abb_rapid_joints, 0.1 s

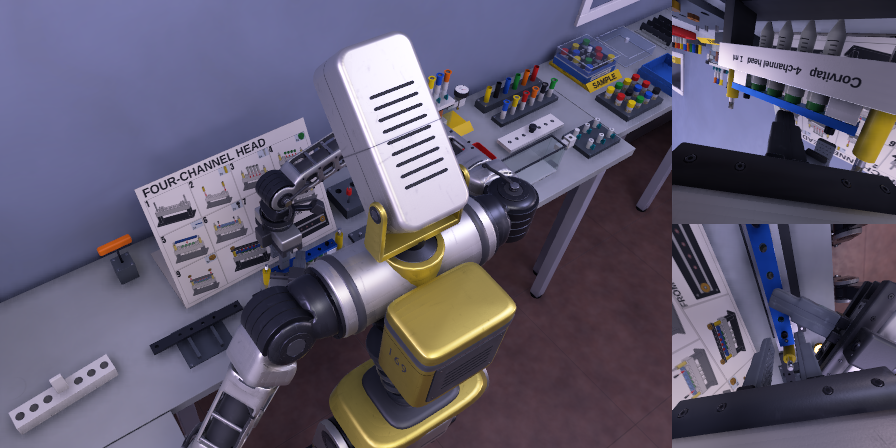R joints 89 2 -101 96 -92 79 2, 347 69 153, 0 0 -100, -100 -3 0, 26. L joints -10 36 -51 127 129 26 -115, 340 23 131, 81 -57 -17, 57 82 0, 0. Torso joints 474. Base. Camera -383 428 1216, 54 -37 -76, -53 -84 3
T_ROB_R: MoveAbsJ [88.8,2.4,-101.2,96.1,-92.2,78.7,2.3], vmax, fine, tool0;
T_ROB_R: g_MoveTo 26.1;
T_ROB_L: MoveAbsJ [-10.4,35.9,-50.6,126.6,129.5,25.8,-114.6], vmax, fine, tool0;
T_ROB_L: g_MoveTo 0.0;
Set_torso [473.9];
Set_base [0.0,0.0,0.0];

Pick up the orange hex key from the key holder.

T_ROB_R: MoveAbsJ [90.7,2.7,-99.3,96.8,-90.2,80.5,2.3], vmax, fine, tool0;
Set_base [0.1,0.0,0.0];
